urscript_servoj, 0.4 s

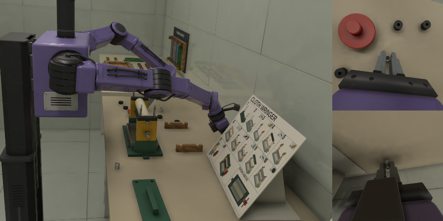R joints 87 -6 57 38 -79 -54 -109, 721 -4 29, 53 0 -85, 0 100 0, 16. L joints 112 53 30 78 -27 -102 39, 422 454 30, -52 0 -85, 0 100 -1, 16. Torso joints 756. Base. Camera 146 -1285 605, 21 92 -32, 98 -19 8
servoj([1.5212, -0.1108, 0.9920, 0.6709, -1.3763, -0.9434, -1.9075]) # right
rq_move(212) # right
servoj([1.9479, 0.9289, 0.5272, 1.3534, -0.4738, -1.7884, 0.6737]) # left
rq_move(213) # left
set_torso([0.756])
set_base([0.000, 0.000, 0.0000])

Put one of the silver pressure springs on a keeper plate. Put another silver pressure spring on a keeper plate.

servoj([1.7928, 0.0039, 0.9541, 1.1283, -1.3448, -1.1940, -1.3201]) # right
rq_move(255) # right
servoj([2.2183, 0.9744, 0.4737, 1.6183, -0.3994, -1.9142, 0.9113]) # left
rq_move(255) # left
set_base([0.000, 0.000, -0.0001])
